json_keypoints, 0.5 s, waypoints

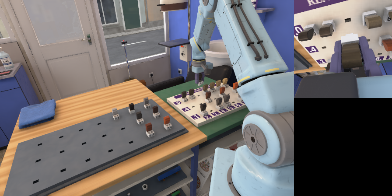R 311 -492 112, 1 0 -100, -66 -75 0, 25. Base. Camera 178 362 495, 41 -78 -48, -91 -41 -10
{"arm": {"points": [310.2, -491.4, 232.3, 325.8, -474.9, 112.4, 296.0, -508.4, 112.3]}, "base": [0.0, 0.0, 0.000]}

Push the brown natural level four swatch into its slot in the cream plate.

{"arm": {"points": [311.1, -492.0, 184.8, 317.6, -484.4, 64.8, 304.1, -499.2, 64.8]}, "base": [-0.1, -0.2, 0.000]}
